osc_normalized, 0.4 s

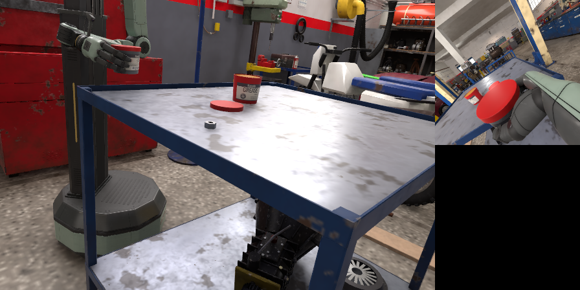R 168 -290 979, 89 27 -36, 29 -96 0, 85, tips 19 4 149, 27 108 150, 5 108 150, -17 108 146. Camera 557 -1479 1092, -1 94 -33, 99 4 10

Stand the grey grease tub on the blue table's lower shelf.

[0.001, 0.000, -0.061, 0.000, 0.000, 0.000, -0.22, 0.000, 0.000, 0.000, 0.000, 0.000, 0.000, 0.000, 0.000, 0.000, 0.000, 0.000, 0.000]
